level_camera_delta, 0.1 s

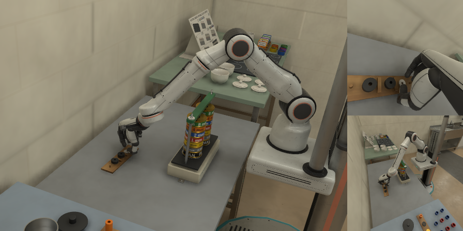R -118 928 1461, -2 100 5, -55 -5 84, 12, tips 24 42 155, 24 91 157, 9 61 105, -14 58 93, -30 55 84. Base. Camera 1688, 4 45 89, 100 -9 0

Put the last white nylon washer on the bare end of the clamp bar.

R500509500500500500499t500500500i500500500m500500500r500500500l501500499
